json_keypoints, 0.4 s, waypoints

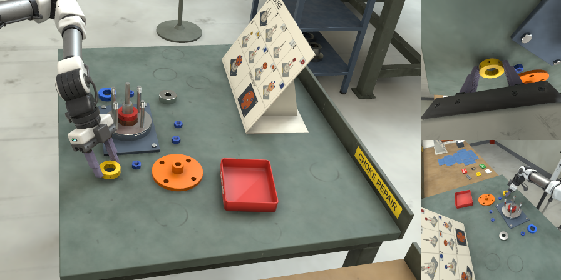R 568 -279 24, 23 -36 -90, 84 54 0, 52. Base. Camera 327 -1217 896, 38 68 -62, 90 -42 10
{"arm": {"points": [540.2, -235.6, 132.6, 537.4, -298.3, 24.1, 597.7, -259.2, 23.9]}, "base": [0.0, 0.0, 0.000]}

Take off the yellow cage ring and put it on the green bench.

{"arm": {"points": [540.3, -234.7, 124.4, 529.7, -302.3, 16.0, 605.5, -253.3, 15.5]}}
